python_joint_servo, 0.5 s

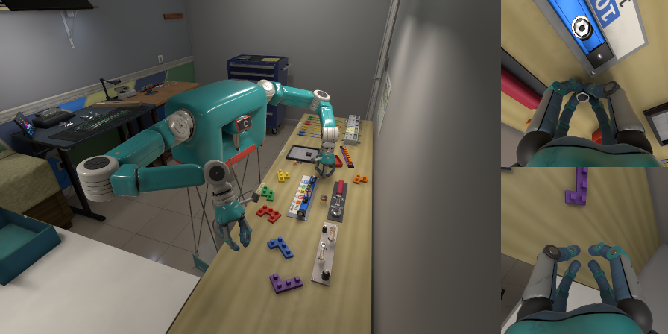R joints 35 87 -36 130 -118 77 -50, 424 -404 168, 45 -13 -88, 20 -95 24, 22, tips 0 -18 123, 17 0 123, 0 17 123, -18 0 123. L joints 53 63 -67 112 -108 79 -95, 400 286 26, 0 0 -100, -91 -42 0, 12, tips 0 9 121, 11 0 122, 0 -17 123, -14 0 123. Torso joints 470. Base. Camera 775 -812 745, -51 68 -52, 80 59 -2
right.servo_j([0.611, 1.526, -0.620, 2.267, -2.057, 1.342, -0.872])
right.gripper.move(0.022)
right.move_thumb(0.000, -0.018, 0.123)
right.move_index(0.017, 0.000, 0.123)
right.move_middle(0.000, 0.017, 0.123)
right.move_ring(-0.018, 0.000, 0.123)
left.servo_j([0.918, 1.093, -1.166, 1.956, -1.884, 1.386, -1.663])
left.gripper.move(0.012)
left.move_thumb(0.000, 0.009, 0.121)
left.move_index(0.011, 0.000, 0.122)
left.move_middle(0.000, -0.017, 0.123)
left.move_ring(-0.014, 0.000, 0.123)
torso.move(0.470)
base.move(0.000, 0.000, 0.000)

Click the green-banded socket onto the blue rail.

right.move_thumb(0.000, -0.017, 0.123)
right.move_ring(-0.018, 0.000, 0.124)
left.servo_j([0.980, 1.128, -1.113, 2.049, -1.826, 1.456, -1.546])
left.gripper.move(0.000)
left.move_thumb(0.000, -0.008, 0.110)
left.move_index(-0.017, -0.002, 0.102)
left.move_middle(-0.001, 0.015, 0.100)
left.move_ring(0.017, -0.001, 0.100)
